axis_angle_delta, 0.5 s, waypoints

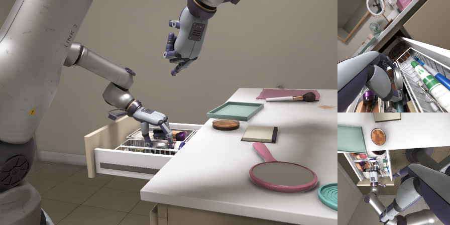R 516 -136 396, 33 93 -16, -22 -9 -97, 71, tips 17 -12 136, 28 114 137, 6 36 99, -11 31 88. L 658 41 54, 17 -23 -96, -26 93 -27, 36, tips 16 -10 137, 26 -91 138, 5 -34 92, -11 -29 82. Camera -147 -676 427, 74 63 -23, 64 -77 -4

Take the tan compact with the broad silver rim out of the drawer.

right position: 0.0 0.0 0.0; gripper: 7.1; thumb: 0.0 0.0 0.0; index: 0.0 0.0 0.0; middle: 0.0 0.0 0.0; ring: 0.0 0.0 0.0
left position: -0.1 0.1 0.8; rotation: 0.54 -0.07 0.84 0.2; gripper: 1.9; thumb: 0.1 -1.3 -0.1; index: -0.1 1.4 -0.1; middle: 0.0 0.3 -1.0; ring: 0.0 0.2 -1.0
